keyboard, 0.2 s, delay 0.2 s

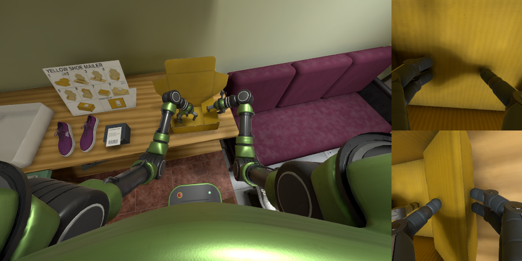R 114 705 504, -30 91 29, 95 27 12, 41, tips 0 -31 145, 12 27 147, -12 28 146. L -55 756 469, -1 100 0, 99 1 12, 68, tips 0 43 146, 12 -42 147, -12 -42 147. Base. Camera 776, 0 89 46, 100 0 0

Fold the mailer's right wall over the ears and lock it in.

R> f7 w1 i1 l2 x12 thumb 0 5 -1 index 0 -3 -1 middle 0 -2 0 L> z5
